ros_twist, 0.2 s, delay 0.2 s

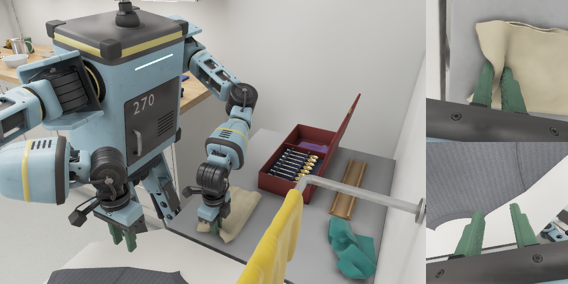R 283 -373 173, 0 0 -100, -100 0 0, 34. L 366 -95 14, 0 8 -100, 1 100 8, 12. Base. Camera 747 -718 750, -45 73 -50, 86 51 -2

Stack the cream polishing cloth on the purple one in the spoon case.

right_twist: {linear: {x: 0.000, y: 0.000, z: 0.000}, angular: {x: 0.00, y: 0.00, z: 0.00}}
right_gripper: {position: 0.034}
left_twist: {linear: {x: 0.004, y: 0.012, z: 0.004}, angular: {x: 0.12, y: 0.01, z: 0.00}}
left_gripper: {position: 0.004}
cmd_vel: {linear: {x: 0.000, y: 0.000}, angular: {z: 0.00}}
